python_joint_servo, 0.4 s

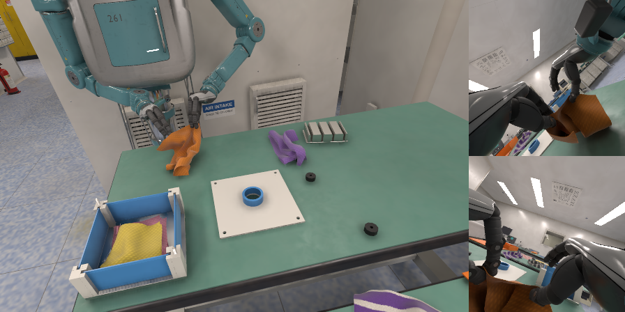R joints -5 5 -51 89 -100 -32 122, 371 66 115, 63 46 -62, 71 -3 70, 59, tips 15 10 124, 21 84 125, 4 84 125. L joints -19 42 -44 110 -104 -31 124, 314 145 101, 65 -28 -71, -65 28 -71, 0, tips 14 -40 125, 19 -51 125, 4 -50 125. Torso joints 436. Base. Camera 1102 175 503, -81 10 -57, 18 98 -8
right.servo_j([-0.093, 0.089, -0.893, 1.559, -1.751, -0.555, 2.121])
right.gripper.move(0.059)
right.move_thumb(0.015, 0.010, 0.124)
right.move_index(0.021, 0.084, 0.125)
right.move_middle(0.004, 0.084, 0.125)
left.servo_j([-0.324, 0.732, -0.763, 1.920, -1.810, -0.548, 2.169])
left.gripper.move(0.000)
left.move_thumb(0.014, -0.040, 0.125)
left.move_index(0.019, -0.051, 0.125)
left.move_middle(0.004, -0.050, 0.125)
torso.move(0.436)
base.move(0.000, 0.000, 0.000)

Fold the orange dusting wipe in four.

right.servo_j([-0.094, 0.087, -0.898, 1.552, -1.752, -0.553, 2.115])
right.gripper.move(0.043)
right.move_thumb(0.015, 0.018, 0.124)
right.move_index(0.021, 0.075, 0.125)
right.move_middle(0.004, 0.075, 0.125)
left.move_thumb(0.017, -0.062, 0.116)
left.move_index(0.019, -0.037, 0.119)
left.move_middle(0.005, -0.043, 0.122)
